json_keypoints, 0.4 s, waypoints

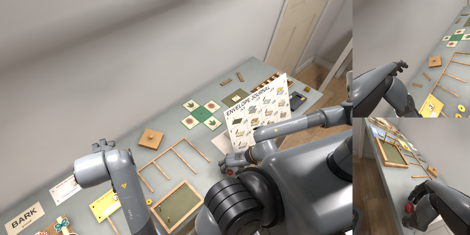R 317 14 26, 0 1 -100, 53 85 1, 42, tips 17 17 123, 26 76 124, 6 76 124, -13 40 67. L 350 481 293, 0 0 -100, -100 0 0, 96, tips 17 37 107, 32 -130 106, 6 -131 107, -20 -130 104. Base. Camera -44 375 964, 61 -18 -77, -31 -95 -2
{"right": {"points": [317.2, 13.3, 145.7, 300.9, -12.1, 25.4, 333.5, 40.8, 25.9], "thumb": [17.0, 17.2, 123.4], "index": [26.2, 75.8, 124.3], "middle": [5.6, 75.7, 124.2], "ring": [-13.1, 40.5, 66.6]}, "left": {"points": [350.1, 481.4, 412.9, 292.1, 481.4, 292.9, 408.1, 481.4, 292.9], "thumb": [16.6, 36.7, 106.5], "index": [31.8, -130.0, 106.5], "middle": [5.6, -130.9, 107.4], "ring": [-20.5, -130.3, 104.1]}, "base": [0.0, 0.0, 0.000]}

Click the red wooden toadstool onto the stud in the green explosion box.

{"right": {"points": [316.6, 13.3, 144.8, 307.2, -0.9, 24.7, 325.9, 29.5, 24.9], "thumb": [17.0, 31.3, 123.4], "index": [24.9, 62.4, 124.4], "middle": [5.6, 61.1, 124.3], "ring": [-13.1, 39.9, 66.2]}, "left": {"points": [350.2, 481.4, 412.9, 292.2, 481.4, 292.9, 408.2, 481.4, 292.9], "thumb": [16.7, 36.4, 107.0], "index": [31.8, -129.6, 106.7], "middle": [5.6, -131.2, 107.8], "ring": [-20.7, -130.4, 104.0]}}
